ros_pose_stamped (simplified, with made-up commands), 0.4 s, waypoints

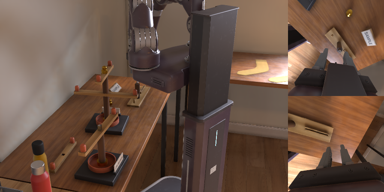R 449 -232 103, 0 0 -100, 85 -52 1, 30. L 354 -34 176, -1 1 -100, 95 -31 -1, 52. Base. Camera -903 1137 856, 64 -63 -43, -70 -71 -1
right_pose: {position: {x: 0.4487, y: -0.2322, z: 0.1026}, orientation: {x: 0.872, y: 0.489, z: 0.001, w: 0.003}}
right_gripper: {position: 0.0297}
left_pose: {position: {x: 0.3541, y: -0.0336, z: 0.1756}, orientation: {x: -0.809, y: -0.588, z: 0.000, w: 0.008}}
left_gripper: {position: 0.0516}
base: {forward: 0.0000, left: 0.0000, turn_left: 0.000}

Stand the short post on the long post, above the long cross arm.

right_pose: {position: {x: 0.4486, y: -0.2321, z: 0.1026}, orientation: {x: 0.872, y: 0.489, z: 0.001, w: 0.003}}
left_pose: {position: {x: 0.3672, y: -0.0594, z: 0.1474}, orientation: {x: -0.791, y: -0.612, z: 0.001, w: -0.001}}
base: {forward: -0.0002, left: -0.0001, turn_left: -0.001}
